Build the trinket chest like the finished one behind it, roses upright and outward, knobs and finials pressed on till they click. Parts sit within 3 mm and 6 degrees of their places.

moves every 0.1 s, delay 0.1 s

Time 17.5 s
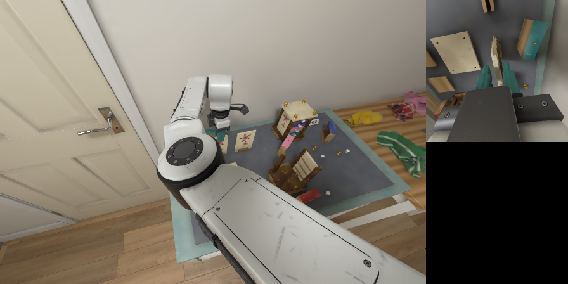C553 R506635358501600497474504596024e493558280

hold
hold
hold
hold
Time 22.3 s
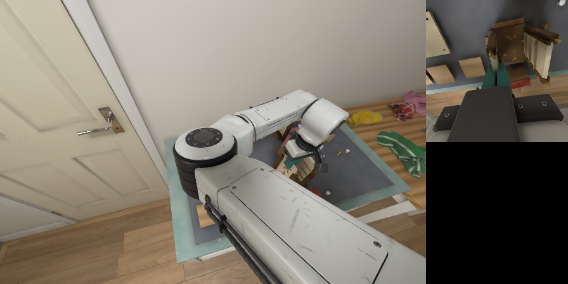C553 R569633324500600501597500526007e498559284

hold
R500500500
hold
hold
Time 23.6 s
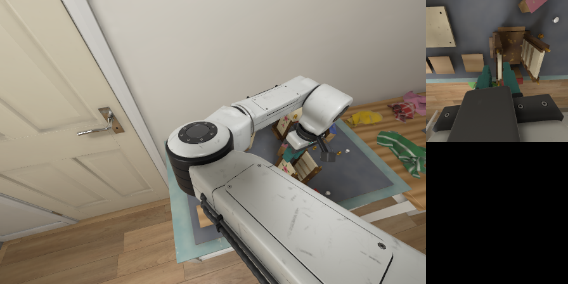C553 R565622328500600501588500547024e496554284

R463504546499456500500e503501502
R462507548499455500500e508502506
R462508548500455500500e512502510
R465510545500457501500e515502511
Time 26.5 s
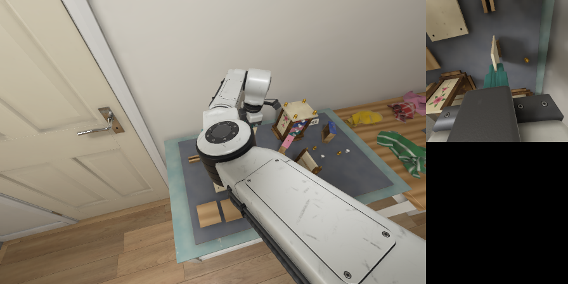C553 R536632365500600498478502598002e507560290

R509466488501536499500e484483496
R513464481500542499500e483483494
R516465478500545499500e485483495
R519467477500546499500e487484495
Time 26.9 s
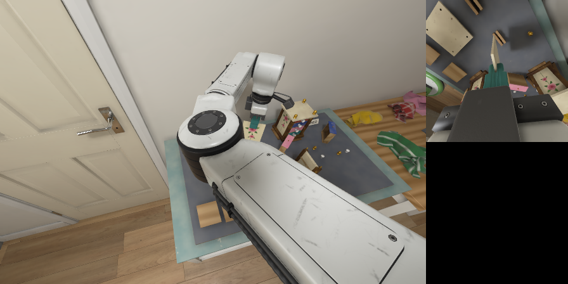C553 R540618359500600499532501595002e500552288

R520470477500547499500e490484497
R522472477500547500500e494483500
R523475479500546500500e497486501
R524476480500546500500e500487503
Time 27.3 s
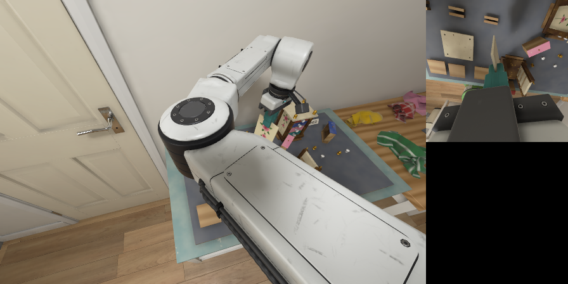C553 R549605349500600500585500552002e495545287

R525479482499546499500e503488505
R526480484500546499500e505486507
R527483486500547500500e507487508
R527486487500547500500e511490510
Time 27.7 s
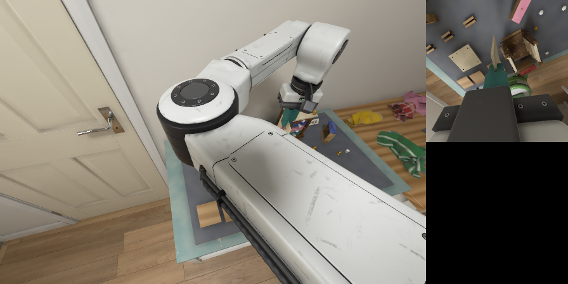C553 R560596342500600500599500486002e496539289

R528489490500546500500e512492510
R527493492500546499500e513495510
R526499494500546499500e514497510
R522505495500543500500
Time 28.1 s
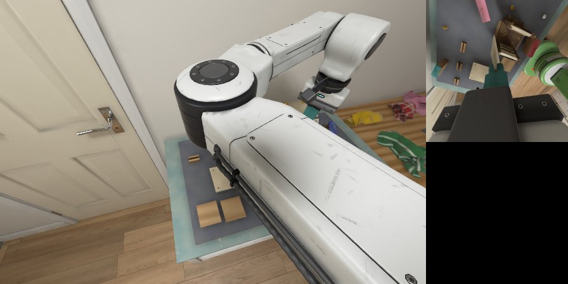C553 R571592338500600499568499426002e501535293

R515510496501535500500
R508513497501525500500
R502509498500514500500
R501503499
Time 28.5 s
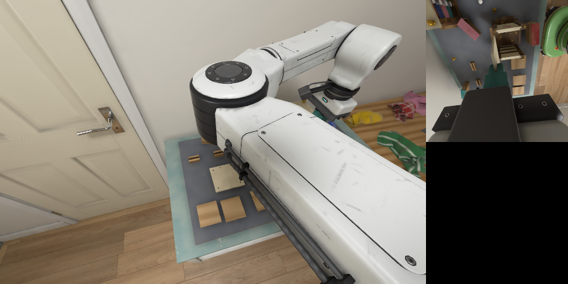C553 R577597337500600500526500404002e505538295

hold
hold
R500507500
R501514500
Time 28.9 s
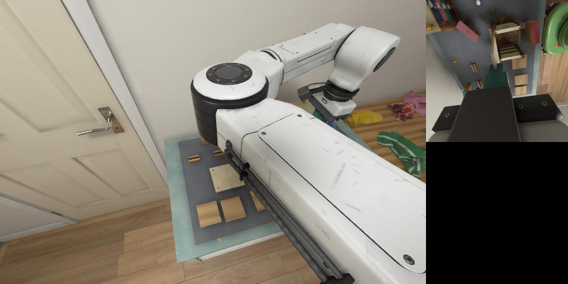C553 R577598337500600500526500403002e505538296

R501515499
R500512499
R500506500
R500502500
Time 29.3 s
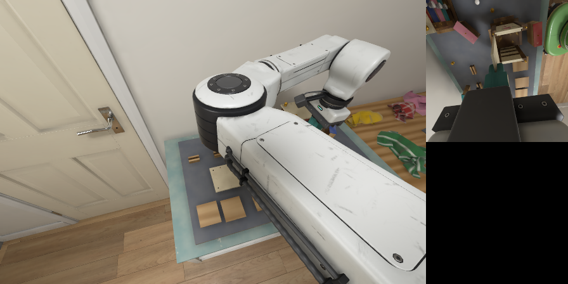C553 R577604336500600500526500403002e506541295

hold
hold
R500514500e500505499
R500529500e501512498
R500540500e503520497
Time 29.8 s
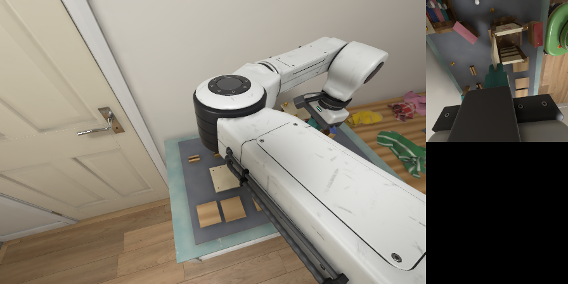C553 R577606337500600500526500403002e506542295

R501544500e503523496
R501546500e505525496
R500543500e506523496
R500533499e505517497
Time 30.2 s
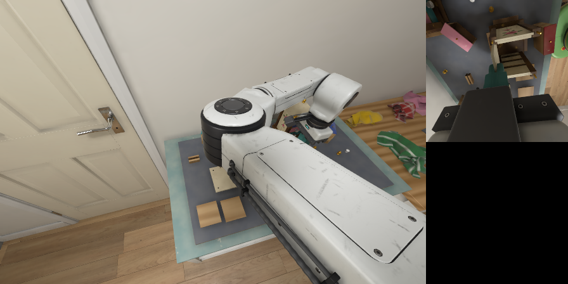C553 R577627337500600500526500403002e509554293

R500522499501500500517
R499511500
hold
R500500500
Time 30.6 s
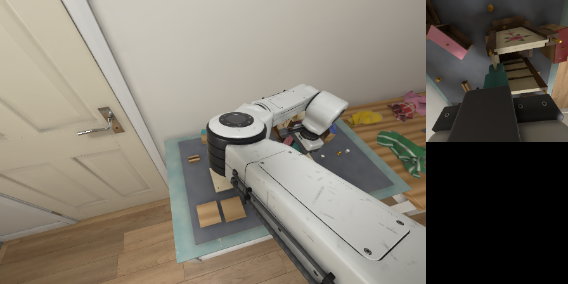C553 R577635337500600500526500403002e510557293

hold
hold
hold
hold
R500485500
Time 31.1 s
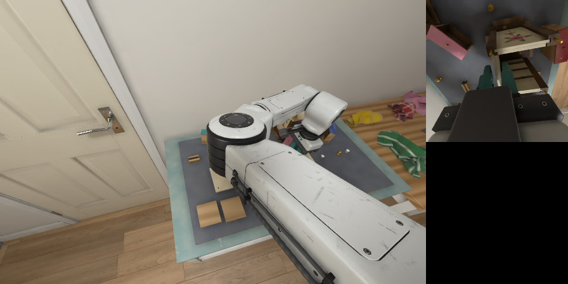C553 R577635337500600500526500403019e510557293

R500471499500500500540
R497468498500500500540
R493473496499500500540
R480481489499500500540e479488490
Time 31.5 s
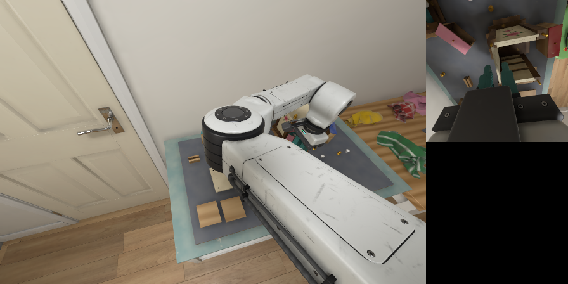C553 R577626336500600500526500403019e507553293

R467489482500499500540e467490480
R456499474501498500540e459496469
R450506470502495500540e456501460
R448512468504487501533e456504453
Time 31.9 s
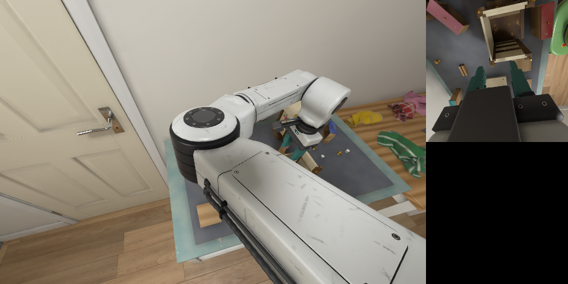C553 R564621329500600501527501404052e495549285

R450515467506479501500e459509447
R452518467509473500500e463510442
R452519466510470500500e467514435
R453520466511469498500e473517428
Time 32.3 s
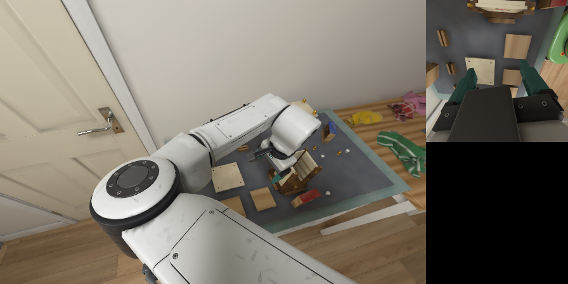C553 R542627315498599510553510416085e477553263

R454522466512468497500
R454523466512466496500
R455524466513465494500
R456526466514465492500
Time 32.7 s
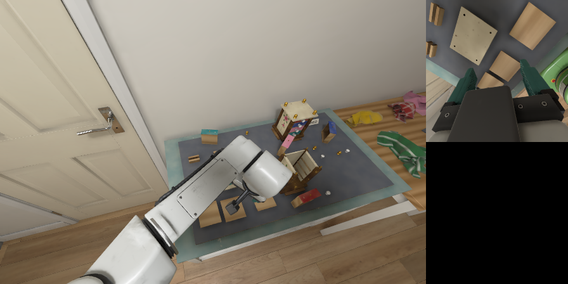C553 R520638299493596527589518459085e469564219

R458528466515466491500
R463528469515468490500
R468526473514471490500
R477522480510479492500
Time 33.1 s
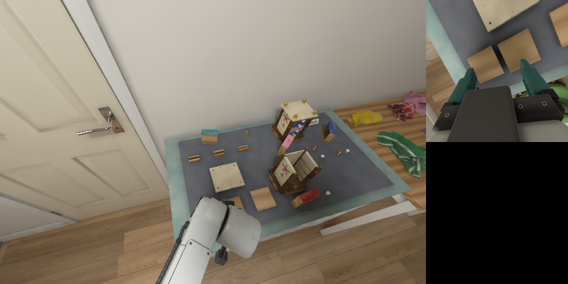C553 R505648287490590542599510503085e477571190

R487518487506487495500
R494510494
R498503498500498499500
hold
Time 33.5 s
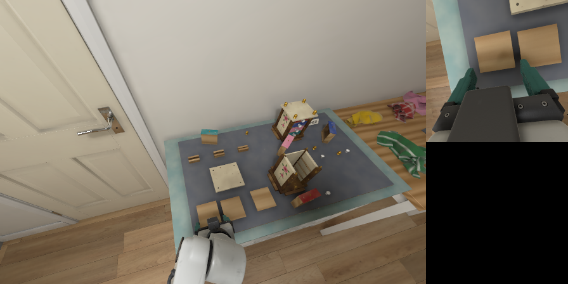C553 R498656281487586549597500526085e486576176

R500500500500500500500
hold
hold
R500509499
R500517499
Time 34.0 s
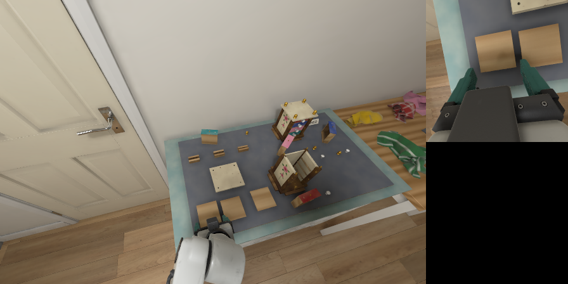C553 R498657280487587548597500526085e487576177

R500518500
R500513500500500500460
R500507500500500500460
R500502500500500500460
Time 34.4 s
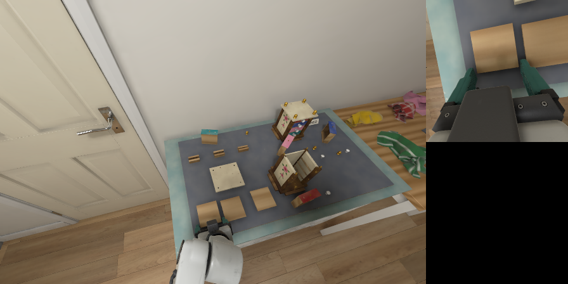C553 R498663280487586549597500526085e488579178

hold
R500500500
R500500500500500500460
R500500500500500500490
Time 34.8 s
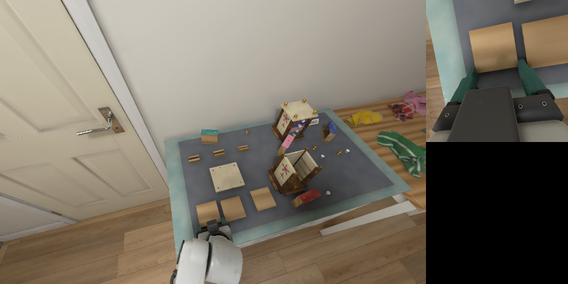C553 R498663280487586549597500526077e488579178

R500500500500500500490
R500500500500500500490
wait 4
R500492500
R501484498
R503480491
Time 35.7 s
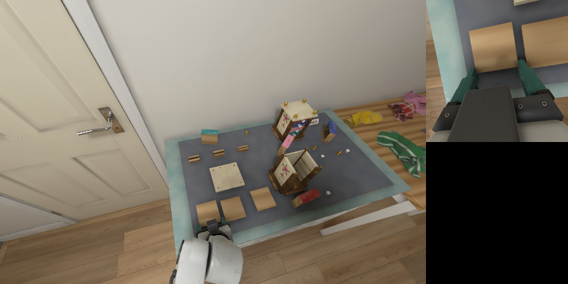C553 R498661280487586549597500526077e488578177

R504482482
R506487478
R506493479
R504497487
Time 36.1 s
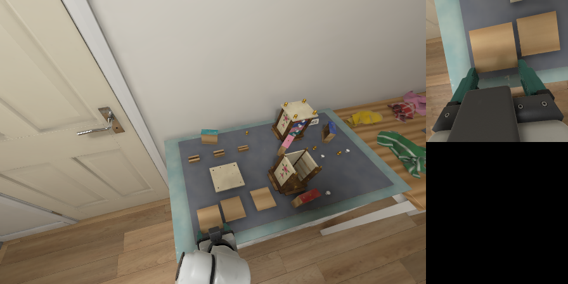C553 R500655273487586549597500526077e488573171

hold
hold
hold
B500499500
B498495500
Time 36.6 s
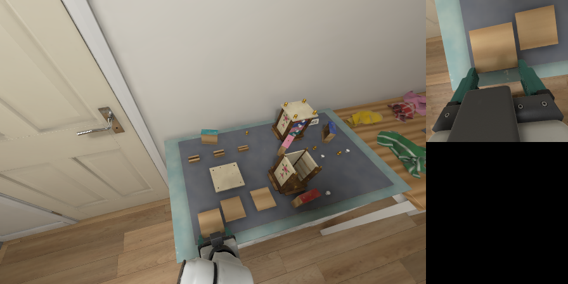C553 R501654271487586549597500526077e489572168

B496488500
B495482500
B493476500
B491471500
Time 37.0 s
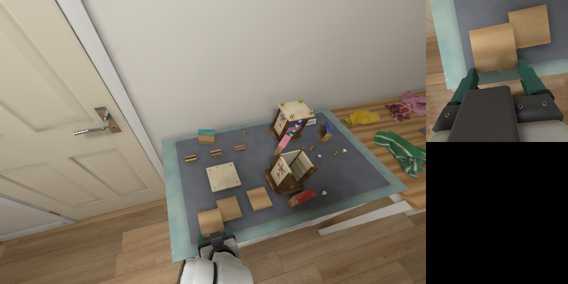C553 R501654271487586549597500526077e489572168

B489466500
B488462500
B487457501
B486454501
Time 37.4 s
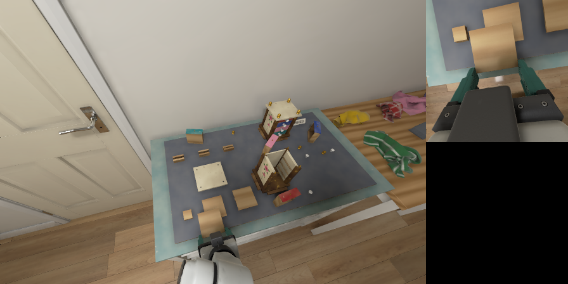C553 R501654271487586549597500526077e489572168

B485451500
B484448500
B484447500
B483446500
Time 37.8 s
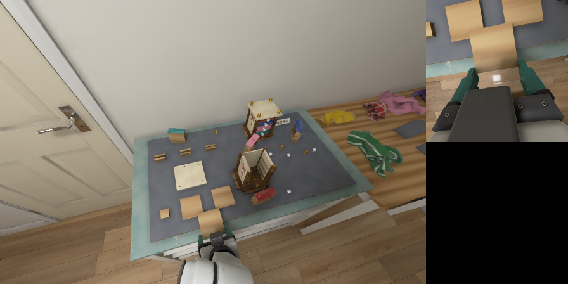C553 R501654271487586549597500526077e489572168

B483446500
B484446501
B484447501
B484450500
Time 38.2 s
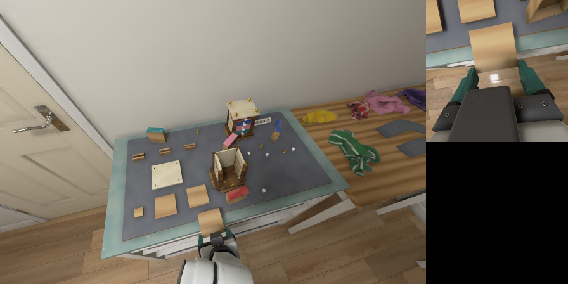C553 R501654271487586549597500526077e489572168

B485453500
B487455500
B488459500
B489464500
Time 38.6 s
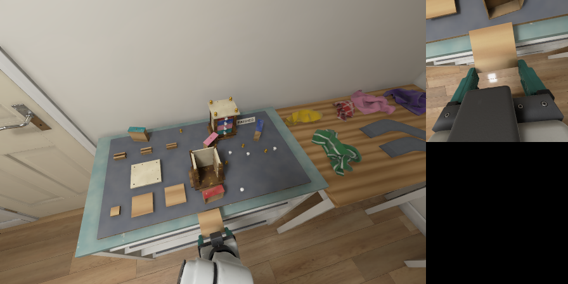C553 R501654271487586549597500526077e489572168

B490469500
B492473500
B494479500
B495485501
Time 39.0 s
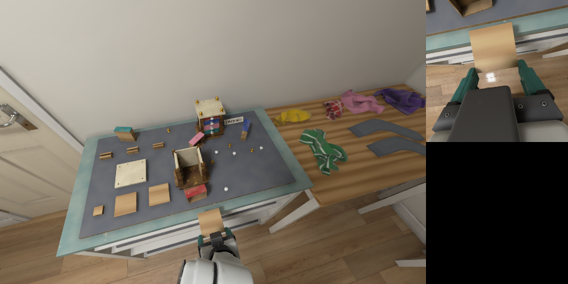C553 R501654271487586549597500526077e489572168

B497492500
hold
hold
hold
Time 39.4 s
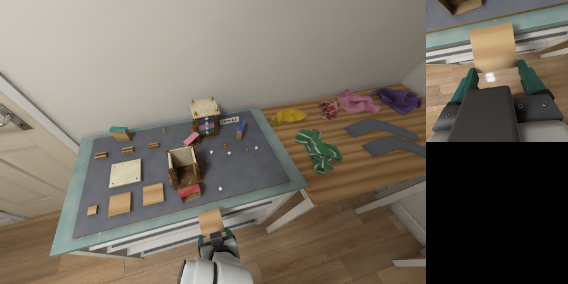C553 R501654271487586549597500526077e489572168

hold
R494494506
R488487513
R481479520
